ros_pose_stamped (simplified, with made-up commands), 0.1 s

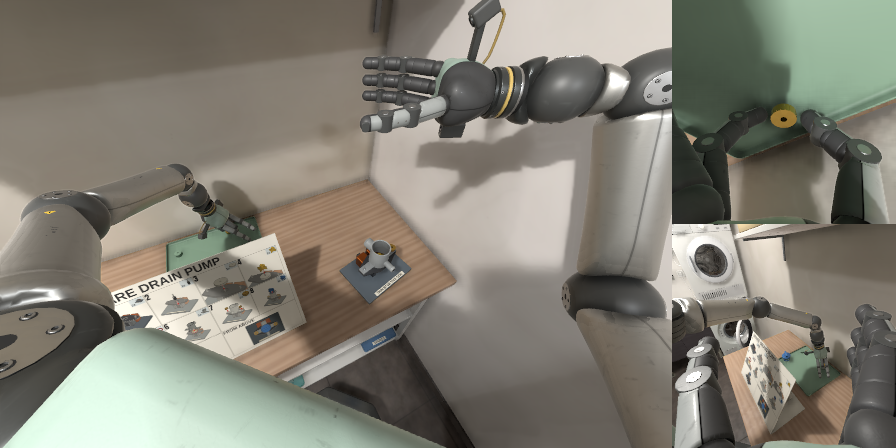R 474 87 603, -23 97 -7, 97 23 -2, 126, tips 0 -75 145, 23 74 147, 0 74 147, -23 74 147. L 554 610 22, 21 2 -98, -7 100 0, 32, tips 0 26 145, 23 -103 129, 0 -24 146, -23 -102 129. Base. Camera 129 27 740, 62 21 -76, 32 -95 0
right_pose: {position: {x: 0.4735, y: 0.0873, z: 0.6032}, orientation: {x: -0.460, y: -0.569, z: -0.418, w: 0.538}}
right_gripper: {position: 0.1261}
right_thumb: {thumb_x: 0.0000, thumb_y: -0.0753, thumb_z: 0.1451}
right_index: {index_x: 0.0230, index_y: 0.0736, index_z: 0.1467}
right_middle: {middle_x: 0.0000, middle_y: 0.0736, middle_z: 0.1467}
right_ring: {ring_x: -0.0230, ring_y: 0.0736, ring_z: 0.1467}
left_pose: {position: {x: 0.5537, y: 0.6098, z: 0.0223}, orientation: {x: -0.035, y: 0.994, z: 0.005, w: 0.107}}
left_gripper: {position: 0.0321}
left_thumb: {thumb_x: 0.0000, thumb_y: 0.0257, thumb_z: 0.1448}
left_index: {index_x: 0.0230, index_y: -0.1027, index_z: 0.1290}
left_middle: {middle_x: 0.0000, middle_y: -0.0241, middle_z: 0.1465}
left_ring: {ring_x: -0.0230, ring_y: -0.1024, ring_z: 0.1290}
base: {forward: 0.0000, left: 0.0000, turn_left: 0.000}

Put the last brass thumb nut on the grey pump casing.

right_pose: {position: {x: 0.4740, y: 0.0878, z: 0.6030}, orientation: {x: -0.459, y: -0.569, z: -0.419, w: 0.538}}
left_pose: {position: {x: 0.5543, y: 0.6096, z: 0.0216}, orientation: {x: -0.035, y: 0.994, z: 0.005, w: 0.107}}
left_gripper: {position: 0.0288}
left_thumb: {thumb_x: 0.0000, thumb_y: 0.0227, thumb_z: 0.1448}
left_index: {index_x: 0.0230, index_y: -0.1024, index_z: 0.1294}
left_middle: {middle_x: 0.0000, middle_y: -0.0211, middle_z: 0.1465}
left_ring: {ring_x: -0.0230, ring_y: -0.1028, ring_z: 0.1288}
base: {forward: -0.0001, left: -0.0001, turn_left: 0.000}
